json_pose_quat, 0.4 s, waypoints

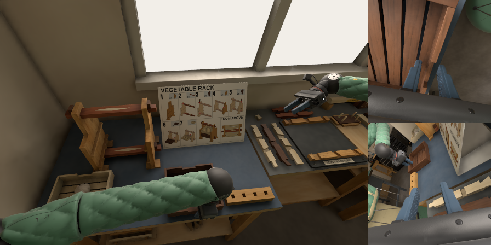R 778 -301 211, -18 88 -43, 86 -6 -50, 40. L 518 187 35, 2 21 -98, -100 8 0, 30. Camera 327 294 711, 67 -17 -72, -22 -98 2
{"right": {"position": [0.778, -0.301, 0.211], "rotation": [0.494, -0.700, -0.474, -0.204], "gripper": 0.040}, "left": {"position": [0.518, 0.187, 0.035], "rotation": [0.077, -0.676, 0.730, 0.071], "gripper": 0.030}}

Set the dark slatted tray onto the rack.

{"left": {"position": [0.518, 0.191, 0.022], "rotation": [0.078, -0.675, 0.730, 0.070]}}
